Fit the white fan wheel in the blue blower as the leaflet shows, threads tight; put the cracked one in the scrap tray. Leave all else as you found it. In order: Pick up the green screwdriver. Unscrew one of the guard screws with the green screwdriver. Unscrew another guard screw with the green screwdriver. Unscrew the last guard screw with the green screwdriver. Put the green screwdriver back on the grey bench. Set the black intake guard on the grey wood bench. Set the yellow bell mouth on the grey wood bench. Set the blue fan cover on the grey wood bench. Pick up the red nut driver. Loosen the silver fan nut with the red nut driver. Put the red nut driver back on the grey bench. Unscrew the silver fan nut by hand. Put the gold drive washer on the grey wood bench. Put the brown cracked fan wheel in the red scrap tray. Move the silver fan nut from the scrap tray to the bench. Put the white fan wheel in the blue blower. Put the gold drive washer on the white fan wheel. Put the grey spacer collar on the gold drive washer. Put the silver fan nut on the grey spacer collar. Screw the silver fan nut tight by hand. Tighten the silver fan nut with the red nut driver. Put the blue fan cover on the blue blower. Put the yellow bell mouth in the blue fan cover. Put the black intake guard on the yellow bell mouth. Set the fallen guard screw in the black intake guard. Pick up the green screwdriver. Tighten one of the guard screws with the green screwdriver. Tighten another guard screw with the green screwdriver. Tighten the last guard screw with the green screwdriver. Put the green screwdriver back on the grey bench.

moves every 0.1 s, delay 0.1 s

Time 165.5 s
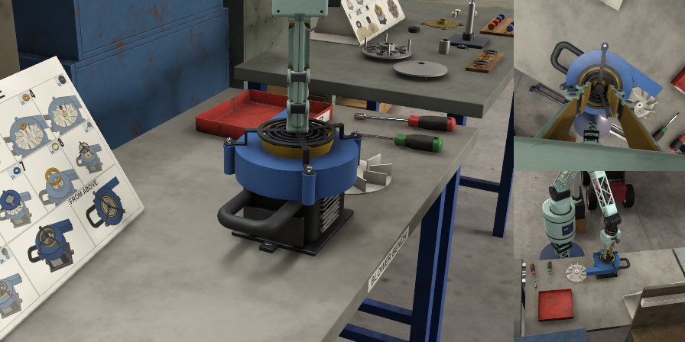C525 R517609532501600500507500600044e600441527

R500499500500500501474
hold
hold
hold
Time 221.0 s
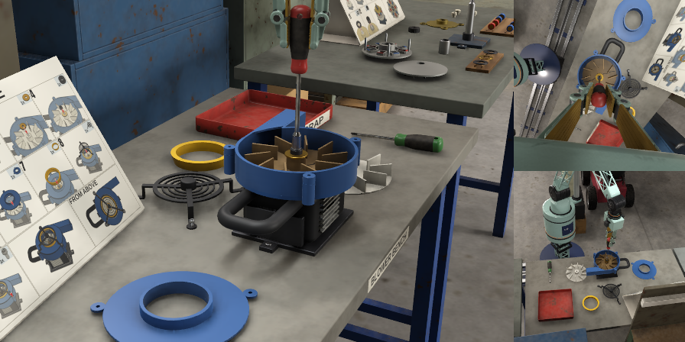C525 R517576531500600503401500510031e618431525

R502500500500458499500
R502500501500458499500
R501500502499459498500
R501500501499460499500
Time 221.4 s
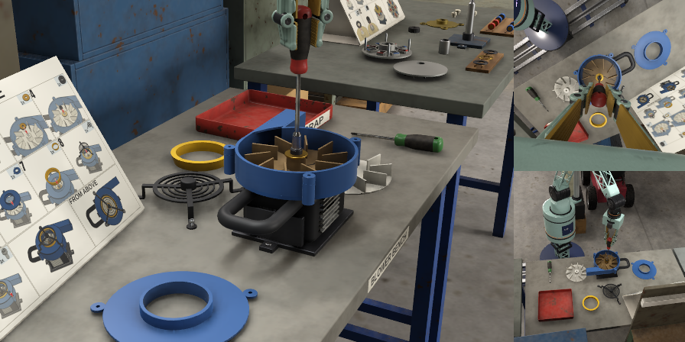C525 R517576531498600503413500451031e619430525

R501500501500460499500
R501500501500460499500
R501500501500463499500
R501500501500477499500
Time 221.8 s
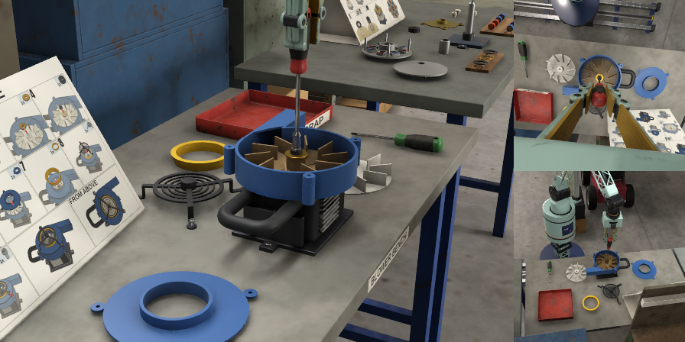C525 R518576531498600502454501411031e620430525

hold
hold
R500500500500500499500
R500500500500498500500
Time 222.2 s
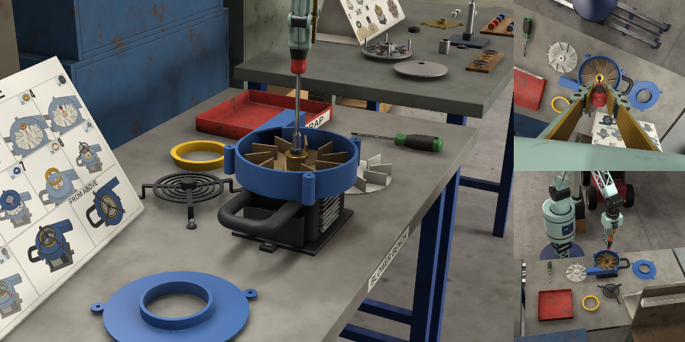C525 R518576531497600501473501404031e620430526

R500500500500496500500
hold
hold
hold
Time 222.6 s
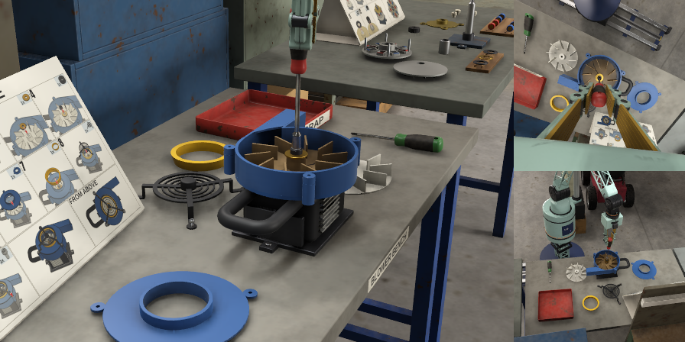C525 R518576531497600501477501403031e620430526

R500496500
R500493500
R500490500
R501490502500501500500
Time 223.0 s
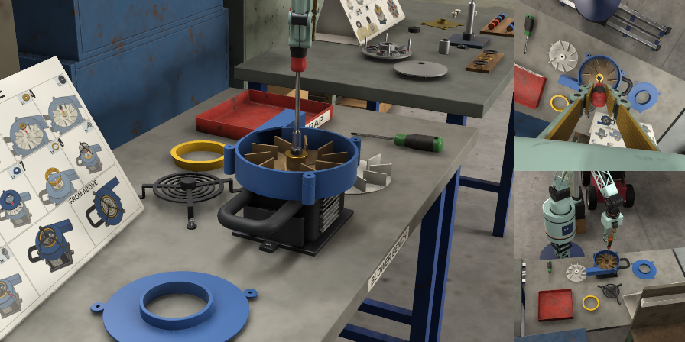C525 R518575531498600501477501403031e621429526

R504490514499509499500
R508493528498520498500
R513496543498530498500
R515499551499535499500
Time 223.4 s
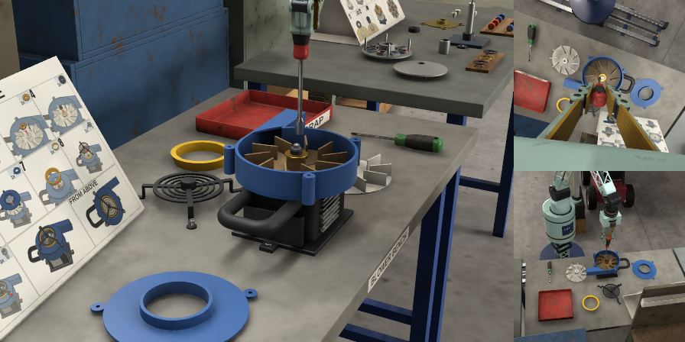C525 R520571537499600500464500407031e623428528

R516501554501537499500
R516502555502538499500
R516503554502538499500
R516504553502538499500
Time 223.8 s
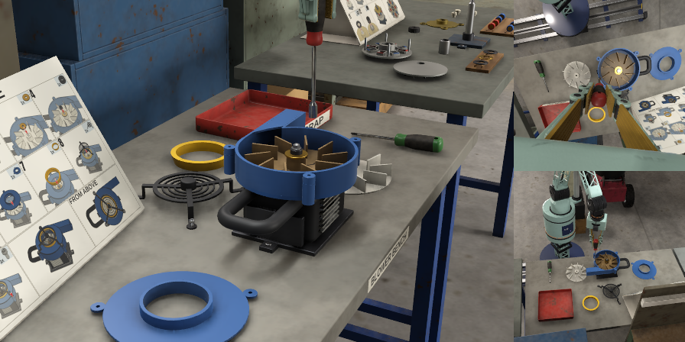C525 R526571559499600498422498438031e626428537

R516508552502538499500
R516512552502537499500
R516515553502537499500
R515517552502536499500
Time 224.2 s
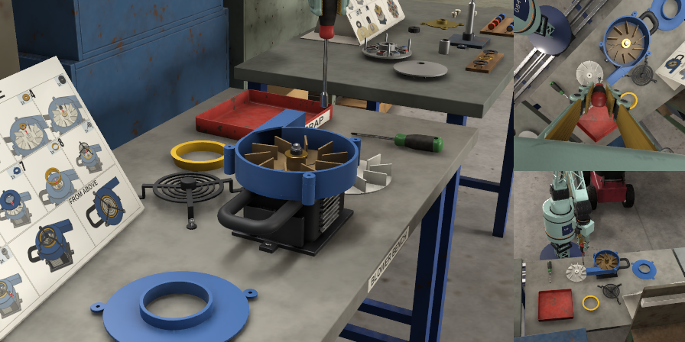C525 R534575580499600498401499488031e628428546

R515518552502536499500
R515518551503536499500
R515517552503537499500
R515517551502536499500
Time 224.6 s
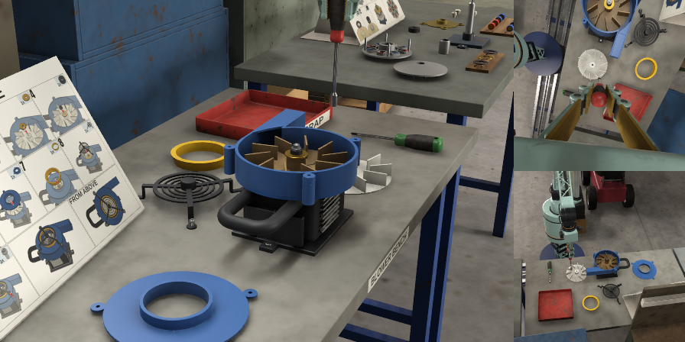C525 R540582602500600498408500540031e626431557

R515518552502536499500
R515517552502536500500
R515517551502536500500
R515517551502536499500
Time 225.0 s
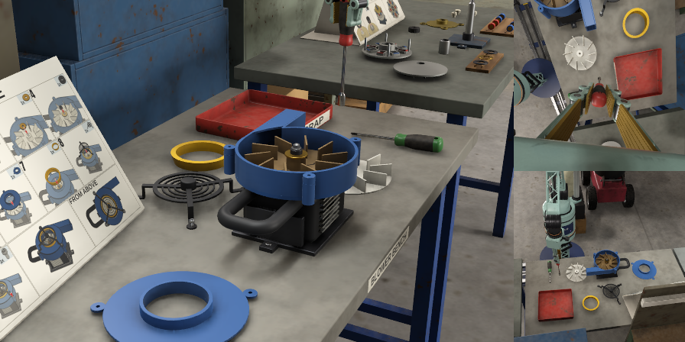C525 R547589623500600498441501581031e625435569

R515518551502536499500
R513517549502534499500
R509511531503522500500
R503504512
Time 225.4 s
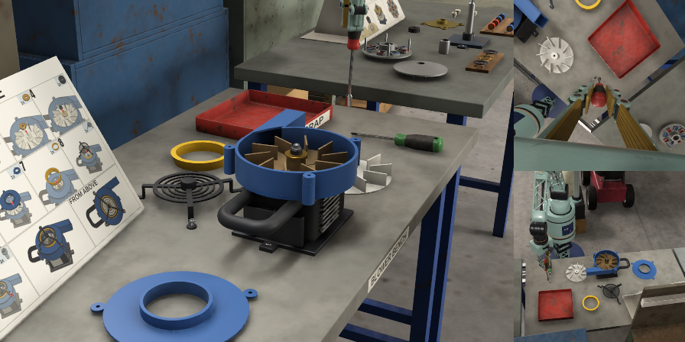C525 R554596644500600498489502599031e624441582

R500500499503501499500
hold
hold
R505507521499514500500
